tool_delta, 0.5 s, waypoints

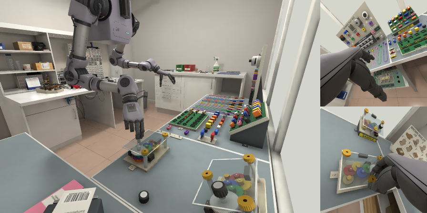R -96 305 548, 0 100 1, 35 1 -94, 18, tips 14 31 124, 22 64 125, 5 63 124, -12 42 56, -28 40 51. L 57 201 1206, 24 97 -5, -95 24 22, 96, tips 15 12 123, 26 -105 124, 5 -106 125, -16 -106 122, -40 -102 103. Base. Camera 391, 0 31 95, 100 1 0

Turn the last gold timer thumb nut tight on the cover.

R500504499500500619485t503519494i499492498m500494498r500501500l500500500 L501499500500500500500 B500500500
